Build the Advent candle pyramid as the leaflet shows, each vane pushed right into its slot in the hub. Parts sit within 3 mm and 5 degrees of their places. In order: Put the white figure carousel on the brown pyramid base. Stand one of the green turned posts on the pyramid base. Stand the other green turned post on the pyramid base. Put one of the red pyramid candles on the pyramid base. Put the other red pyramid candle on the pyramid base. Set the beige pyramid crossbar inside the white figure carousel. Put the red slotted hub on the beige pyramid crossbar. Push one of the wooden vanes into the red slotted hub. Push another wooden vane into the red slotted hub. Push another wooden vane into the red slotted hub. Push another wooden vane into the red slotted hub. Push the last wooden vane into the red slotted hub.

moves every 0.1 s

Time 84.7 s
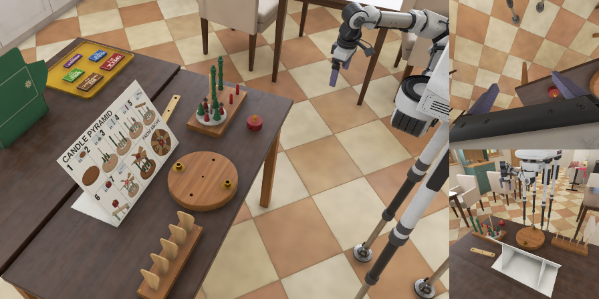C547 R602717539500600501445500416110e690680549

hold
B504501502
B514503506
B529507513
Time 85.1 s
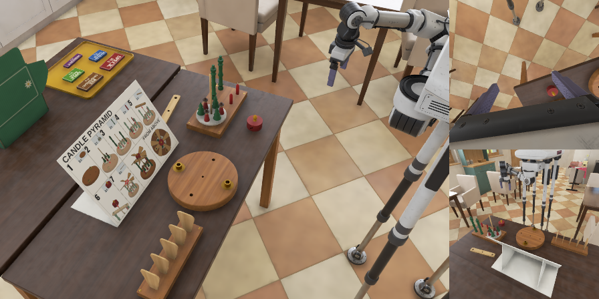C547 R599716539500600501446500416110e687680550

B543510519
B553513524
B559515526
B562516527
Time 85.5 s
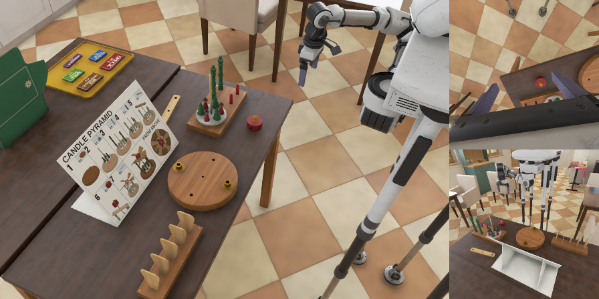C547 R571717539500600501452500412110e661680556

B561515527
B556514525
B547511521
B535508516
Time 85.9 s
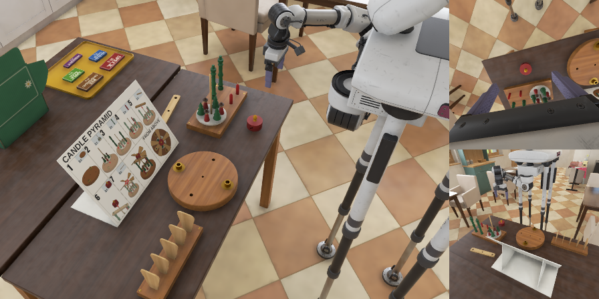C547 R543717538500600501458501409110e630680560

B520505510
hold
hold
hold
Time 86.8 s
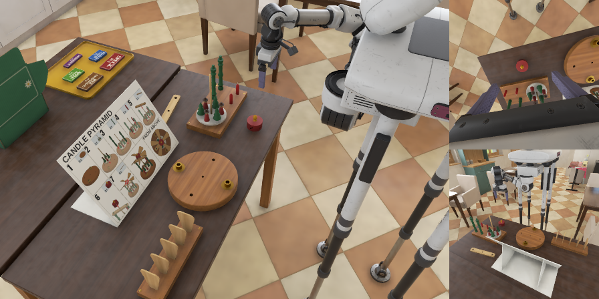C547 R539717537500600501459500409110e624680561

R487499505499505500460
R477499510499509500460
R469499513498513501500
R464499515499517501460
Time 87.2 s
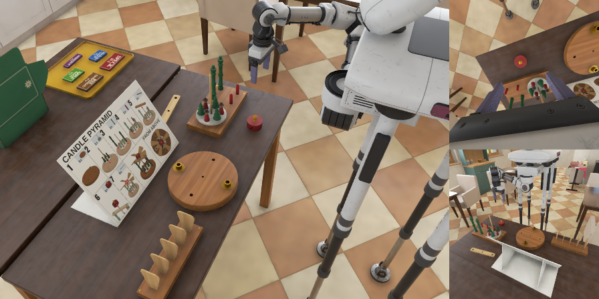C547 R530716540500600499449499414080e616678563

R463499514499519501460e472487503
R464500514499520501466e473486501
R466500513499520501500
R469500512500520501500
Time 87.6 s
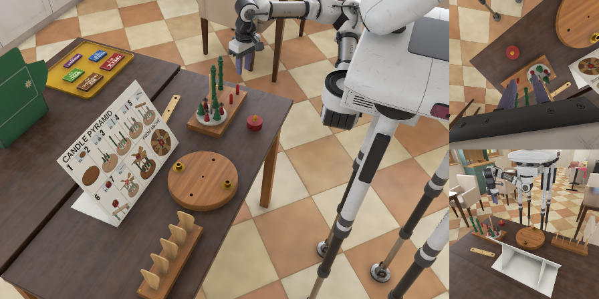C547 R516716546498600497427497432032e605673564

R472501510500519501500
R474501509500519501500e479497501
R475501508500520501500e478507505
R477502507500520500500e478507504
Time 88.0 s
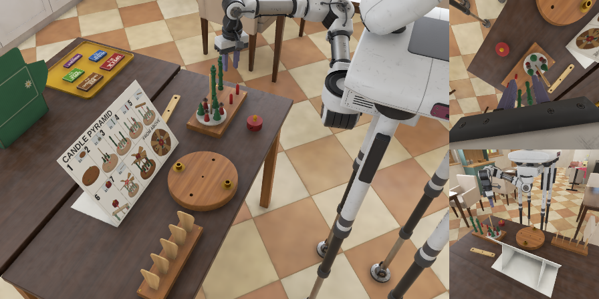C547 R505716550496600497411496454032e595672564

R479503506500520500500e481501501
R481502506501519500500
R482501505501519500500
R484503504501520500500e483505501
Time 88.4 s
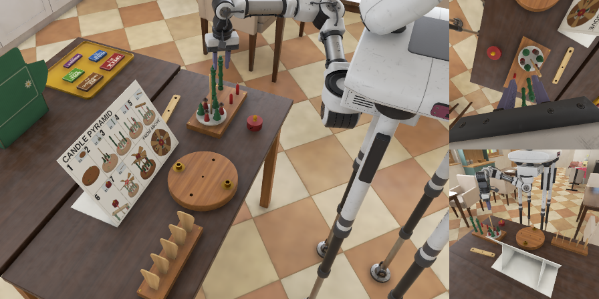C547 R496717552496600499402496481032e588671564

R485503503500520500500e483511503
R487504503500519499500
R488503502500519499500
R490503500500520499500
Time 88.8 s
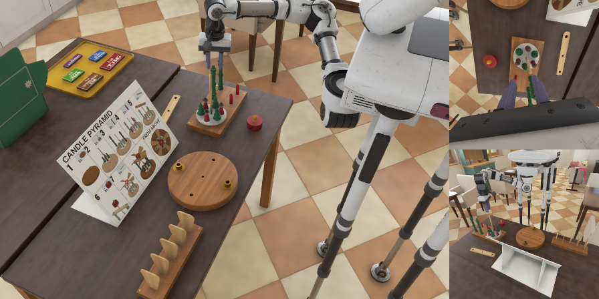C547 R491719553497600500400497509032e581673564

R492504500500520499500
R494504499500518498500
R496504499500515498500
R498502499500511499500
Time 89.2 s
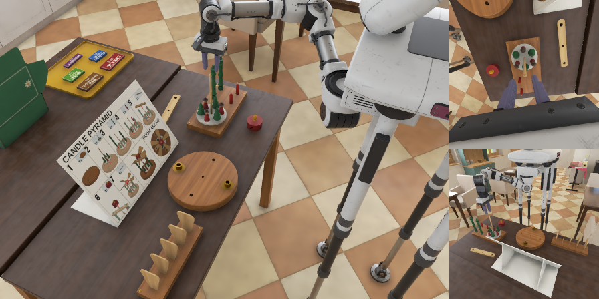C547 R488720553500600500406500534032e578672563

R499501499500507500500
R499500499500504500500
hold
hold
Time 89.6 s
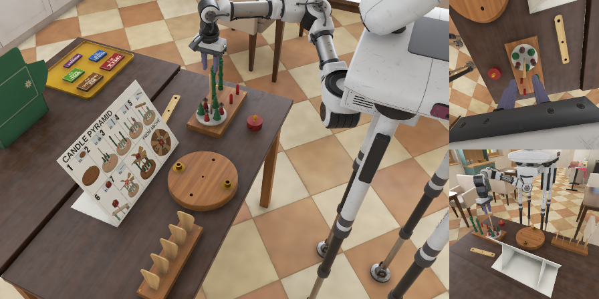C547 R488720552500600500409500541032e577671563

hold
R500505499
R499512498500499500500
R499523499
R499532499
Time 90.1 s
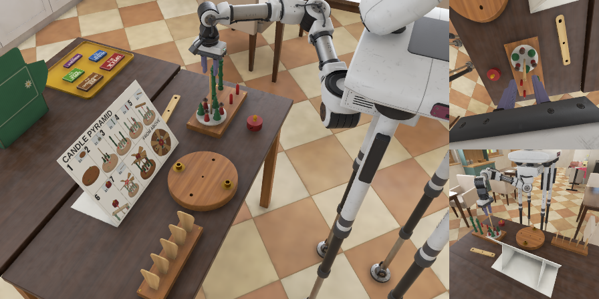C547 R487725552500600500408500540032e577673564

R500537499
R500535499
R500527499
R500518500
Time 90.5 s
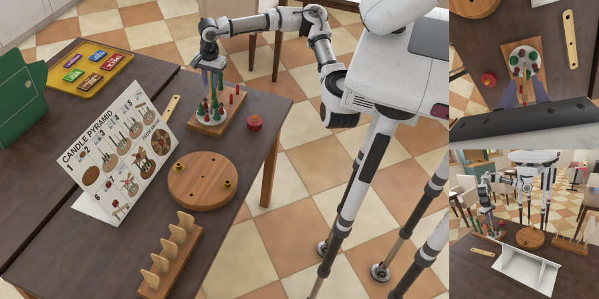C547 R487739552500600500408500540032e577679566

R500508500
R500503500
hold
R500500500500500500468
hold
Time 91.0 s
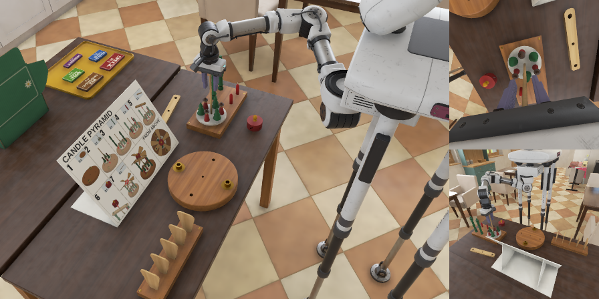C547 R487741552500600500408500540032e577680566

hold
hold
hold
hold
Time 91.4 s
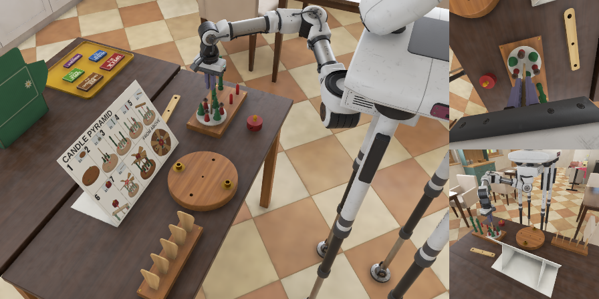C547 R487741552500600500408500540007e577680566

R500497500
R500491500
R500485500
R500481499
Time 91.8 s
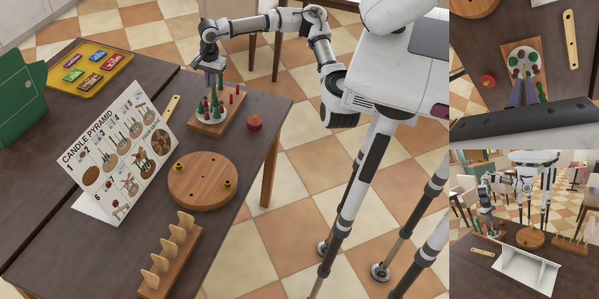C547 R487738552500600500408500540007e577679566

R500482493
R499487483500500499500
R498491470
R497491458e487503499
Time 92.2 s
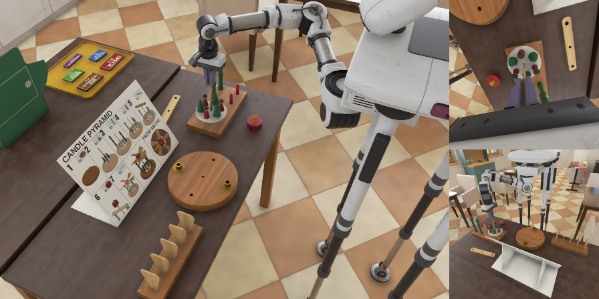C547 R487732545501600500408501540007e575675564

R497490450e485505499
R496491447
R496491446
R496492445
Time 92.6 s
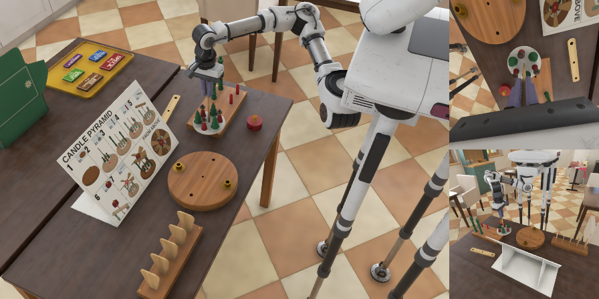C547 R485729524501600500408500540007e567675562

R497494445e471504492
R496496446e468508491
R496499446
R496500446
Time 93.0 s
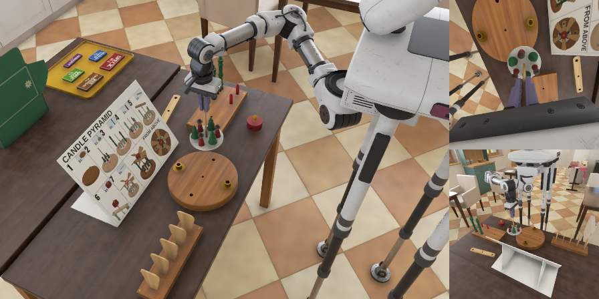C547 R484727502501600500408500540007e555675558

R496502446
R496504449
R496505454e466510482
R497505461e469516485
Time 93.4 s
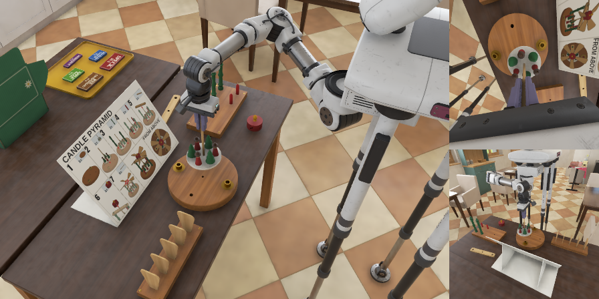C547 R483728481501600500408500540007e542675549

R498505470
R499503479
R499502488
R499501495
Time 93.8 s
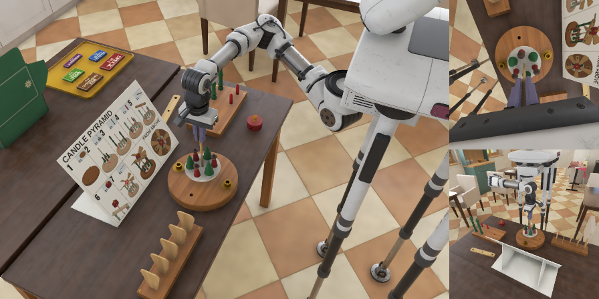C547 R482730471500600500408500540007e535677545

hold
hold
hold
hold
R500503500
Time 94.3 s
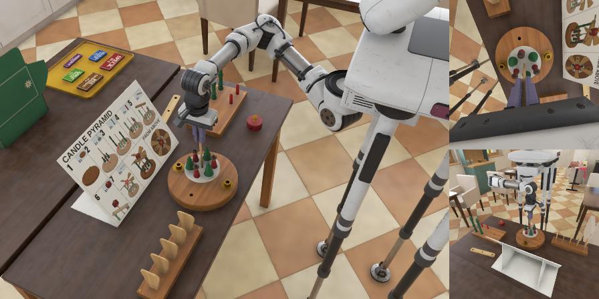C547 R482730471500600500408500540007e534677545

R500507499
R500507499
R500506499
R501505500
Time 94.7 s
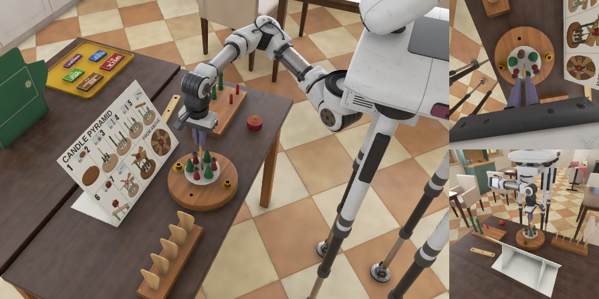C547 R482733471500600500408500540007e534678545

R501506500
R500508500
R500510500
R500511500
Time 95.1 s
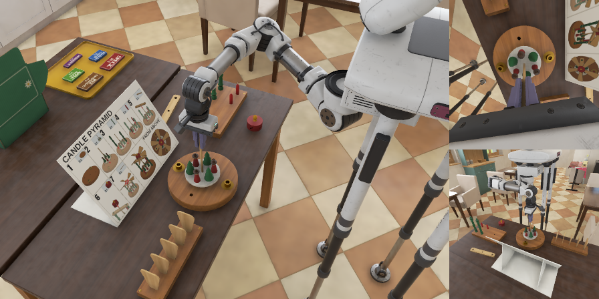C547 R482737471500600500408500540007e534680545

R501511500
R501510500
R500508500
R500504500
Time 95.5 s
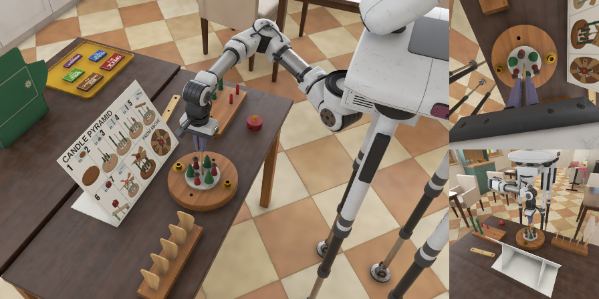C547 R482740471500600500408500540007e533681546

hold
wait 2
R500502500500500500525
hold
hold
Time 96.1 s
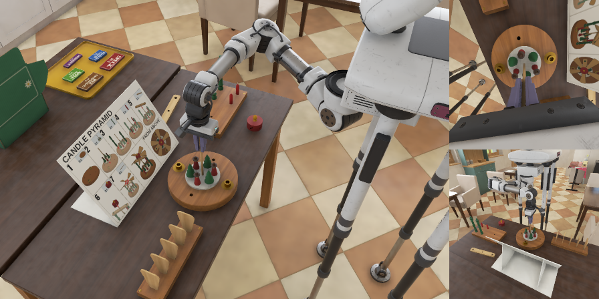C547 R482740471500600500408500540007e533681545

hold
hold
hold
hold
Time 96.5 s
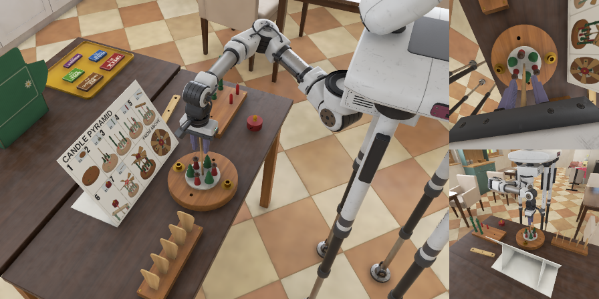C547 R482741471500600500408500540032e533682546

hold
R501500503
R503500508
R505500518
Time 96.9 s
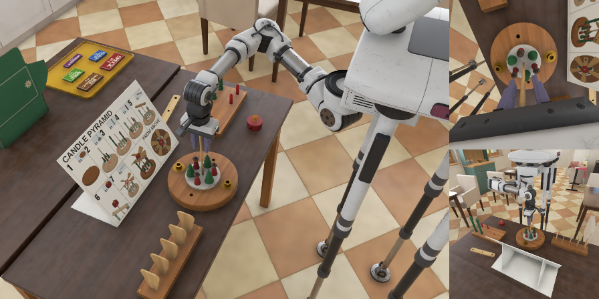C547 R483741473500600500408500540032e534682547

R507500530
R507501541500500500515
R506502549
R505503553
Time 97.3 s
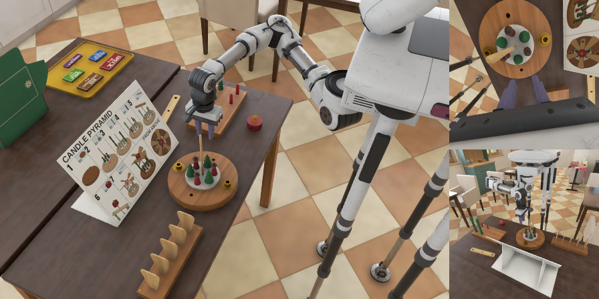C547 R485741490500600500408500540032e545683555

R503503555
R502503555
R501503554
R500504554
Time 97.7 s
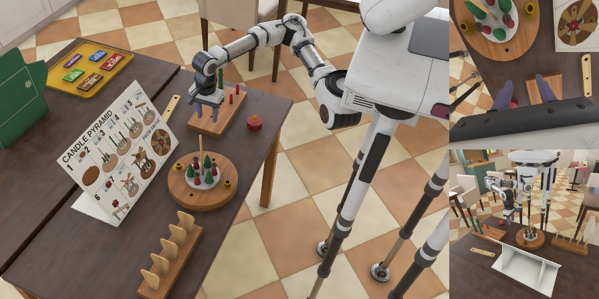C547 R486742513500600500408500540047e560686563

R500504554
R499504555
R499504555
R499504554
